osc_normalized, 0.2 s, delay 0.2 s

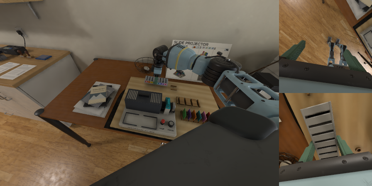R 630 -375 71, 0 -1 -100, -80 60 0, 59. L 397 303 401, 0 0 -100, 0 -100 0, 110. Base. Head -24 47. Camera 180 -33 521, 62 -28 -73, -41 -91 0

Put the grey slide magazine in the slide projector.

[-0.198, 0.201, 0.181, -0.015, -0.015, 0.000, 0.07, 0.000, 0.000, 0.000, 0.000, 0.000, 0.000, -1.00, 0.000, 0.000, 0.000, 0.000, 0.000]
